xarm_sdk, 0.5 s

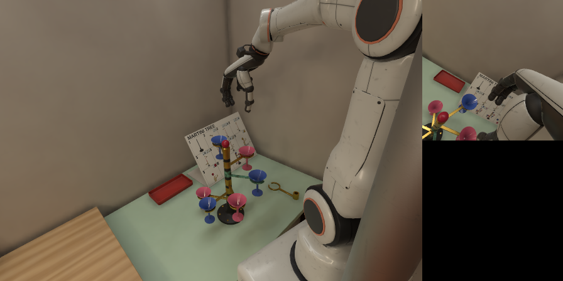R 544 -105 499, -1 0 -100, 99 10 -1, 75, tips 22 19 177, 34 115 178, 9 116 177, -14 57 93, -30 55 84. Base. Camera -106 367 790, 78 -41 -48, -51 -86 -9
arm.set_servo_cartesian([544.4, -104.8, 498.7, -179.7, -0.1, 96.0])
arm.set_gripper_position(471)
arm.move_thumb(21.7, 19.0, 176.6)
arm.move_index(33.7, 115.4, 177.9)
arm.move_middle(9.0, 116.1, 177.4)
arm.move_ring(-13.7, 57.0, 93.1)
arm.move_little(-29.9, 55.3, 84.2)
base.move(0.0, 0.0, 0.0)

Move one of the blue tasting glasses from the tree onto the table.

arm.set_servo_cartesian([609.7, -65.1, 401.9, -180.7, 0.0, 98.6])
arm.set_gripper_position(499)
arm.move_thumb(21.6, 16.1, 176.6)
arm.move_index(33.7, 117.4, 178.0)
arm.move_middle(8.9, 117.7, 177.7)
arm.move_ring(-14.3, 56.8, 93.4)
arm.move_little(-30.1, 55.3, 85.3)
base.move(0.1, 0.2, 0.0)
